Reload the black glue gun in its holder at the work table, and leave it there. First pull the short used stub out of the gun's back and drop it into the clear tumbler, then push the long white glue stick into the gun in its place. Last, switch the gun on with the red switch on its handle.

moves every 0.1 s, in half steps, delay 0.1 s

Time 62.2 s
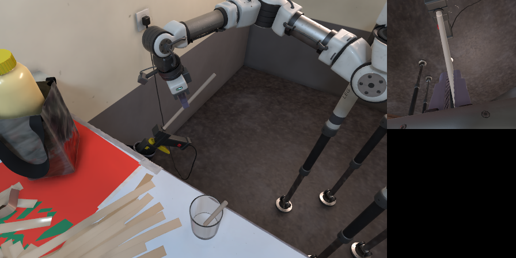C546 R491632402526596510469498595009e553573443

hold
hold
R490512497
R483522494
R475530491
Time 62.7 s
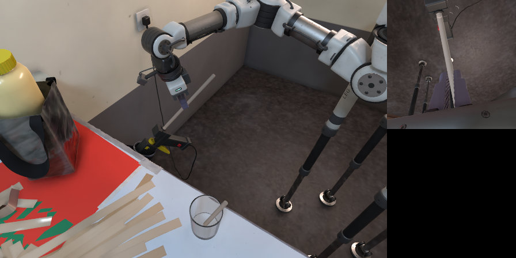C546 R491633402527596510469498595009e552574442

R473532491
R473534491
R473534491
R477528493
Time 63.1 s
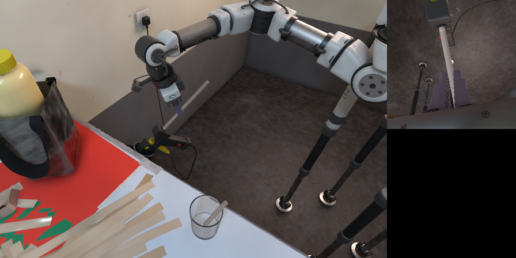C546 R486638401527596510469498595009e548577439

R483522494
R486518496
R488516497
R492508499
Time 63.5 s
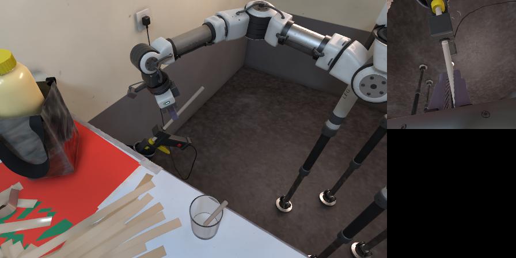C546 R482643400526596510469499595009e546580437

hold
hold
R500500500500500500500
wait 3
R500502500500500500523
hold
hold
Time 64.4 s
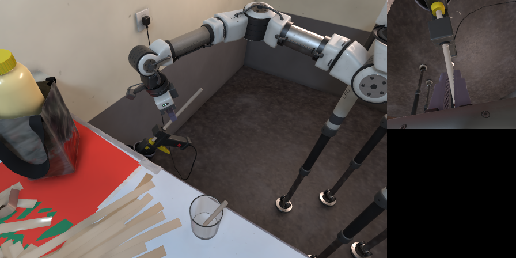C546 R482644399527596510469499595009e545580436

hold
hold
hold
R496494500
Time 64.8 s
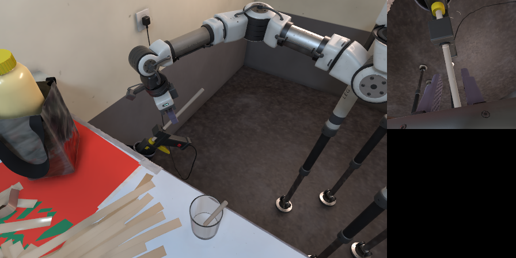C546 R482644399527596510469499595032e545580436

R490484497500500502500
R486478484499500506500
R489484460496500514500
R494498435493500523500
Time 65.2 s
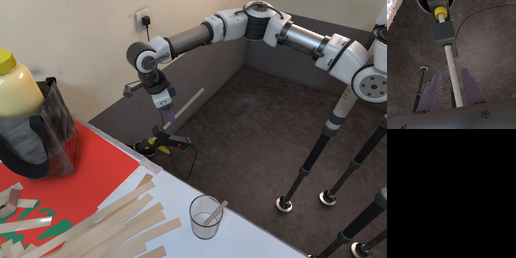C546 R480641397524597510469498595032e545579435

R501516420488500531500
R510528417488500535500
R516534429488500537500
R523534444488500537500
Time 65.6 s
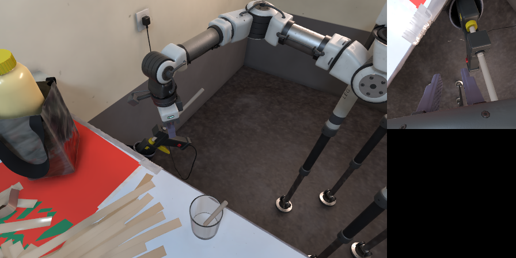C546 R480644381502600503469498595032e547580438

R527538463486500537500
R531540477486498537500
R533542492488498537500
R536544500488500537500
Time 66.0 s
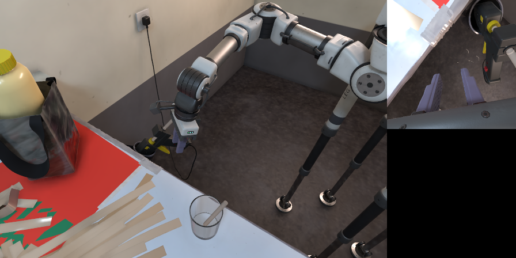C546 R486652375476597494469498595032e555584447

R538544504488500537500
R537542510488498537500
R532540520488498537500e589570551
R520536537488500535506
